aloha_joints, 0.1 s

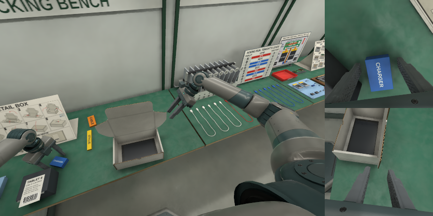R joints 46 51 -48 97 92 -76 -52, 600 -247 192, 4 57 -82, 100 -9 -2, 39. L joints 48 48 -64 75 66 -77 83, 623 436 16, 0 0 -100, 86 -51 0, 82. Torso joints 827. Base. Camera 132 -27 773, 65 -24 -72, -34 -94 0
[0.841, 0.835, -1.114, 1.306, 1.146, -1.339, 1.442, 0.64, 0.796, 0.896, -0.836, 1.695, 1.610, -1.319, -0.908, 0.30, 0.827, 0.000, 0.000, 0.000]

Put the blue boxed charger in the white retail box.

[0.844, 0.838, -1.122, 1.307, 1.147, -1.333, 1.445, 0.64, 0.796, 0.896, -0.836, 1.695, 1.611, -1.319, -0.908, 0.30, 0.827, 0.000, 0.000, 0.000]
